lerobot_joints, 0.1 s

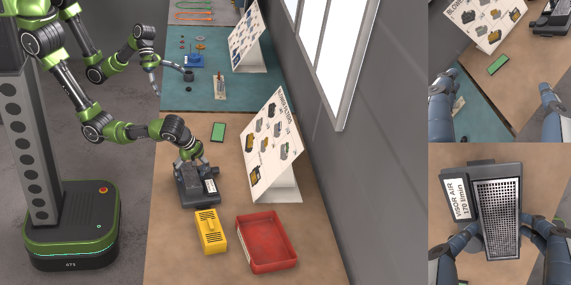R joints 32 27 89 24 -85 144, 597 -494 932, -1 0 -100, -99 -15 1, 67, tips 0 -44 146, 12 40 146, -12 41 146. L joints -25 16 125 36 -113 58, 533 -64 1079, 69 -37 -62, -71 -53 -47, 126, tips 0 75 145, 12 -74 147, -12 -74 147. Torso joints 616. Base. Camera 500 -1747 2077, 11 78 -62, 99 -10 5
{"right_j1.pos": 32.2, "right_j2.pos": 26.9, "right_j3.pos": 89.2, "right_j4.pos": 24.5, "right_j5.pos": -84.6, "right_j6.pos": 143.8, "right_grip.pos": 53, "right_thumb_x.pos": 0.0, "right_thumb_y.pos": -43.8, "right_thumb_z.pos": 145.8, "right_index_x.pos": 11.5, "right_index_y.pos": 40.4, "right_index_z.pos": 146.4, "right_middle_x.pos": -11.5, "right_middle_y.pos": 40.5, "right_middle_z.pos": 146.5, "left_j1.pos": -25.2, "left_j2.pos": 15.8, "left_j3.pos": 125.5, "left_j4.pos": 35.5, "left_j5.pos": -113.2, "left_j6.pos": 58.3, "left_grip.pos": 100, "left_thumb_x.pos": 0.0, "left_thumb_y.pos": 75.2, "left_thumb_z.pos": 145.4, "left_index_x.pos": 11.5, "left_index_y.pos": -74.1, "left_index_z.pos": 146.5, "left_middle_x.pos": -11.5, "left_middle_y.pos": -74.1, "left_middle_z.pos": 146.5, "t1.pos": 616.4, "forward.pos": 0.0, "left.pos": 0.0, "turn_left.pos": 0.0}

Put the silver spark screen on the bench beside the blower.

{"right_j1.pos": 32.2, "right_j2.pos": 26.9, "right_j3.pos": 89.2, "right_j4.pos": 24.4, "right_j5.pos": -84.6, "right_j6.pos": 143.9, "right_grip.pos": 46, "right_thumb_x.pos": 0.0, "right_thumb_y.pos": -38.9, "right_thumb_z.pos": 145.8, "right_index_x.pos": 11.5, "right_index_y.pos": 35.4, "right_index_z.pos": 146.4, "right_middle_x.pos": -11.5, "right_middle_y.pos": 35.5, "right_middle_z.pos": 146.5, "left_j1.pos": -25.2, "left_j2.pos": 15.8, "left_j3.pos": 125.5, "left_j4.pos": 35.5, "left_j5.pos": -113.2, "left_j6.pos": 58.3, "left_grip.pos": 100, "left_thumb_x.pos": 0.0, "left_thumb_y.pos": 75.2, "left_thumb_z.pos": 145.4, "left_index_x.pos": 11.5, "left_index_y.pos": -74.1, "left_index_z.pos": 146.5, "left_middle_x.pos": -11.5, "left_middle_y.pos": -74.1, "left_middle_z.pos": 146.5, "t1.pos": 616.5, "forward.pos": 0.0, "left.pos": 0.0, "turn_left.pos": 0.0}
